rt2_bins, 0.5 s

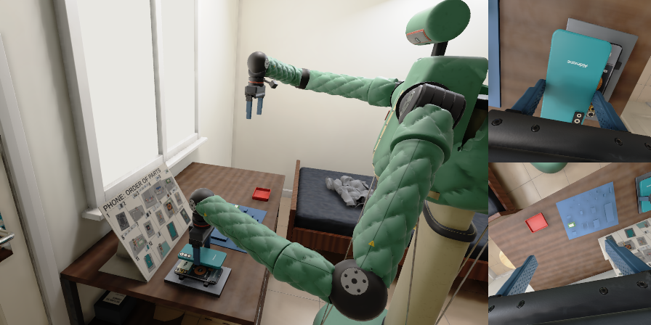R 681 81 504, 0 0 -100, 0 100 0, 110. L 671 508 74, 0 0 -100, -14 99 0, 76. Camera 262 1160 720, 36 -86 -36, -91 -41 6

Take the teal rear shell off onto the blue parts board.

0 128 128 128 128 128 128 0 149 51 126 128 129 126 118
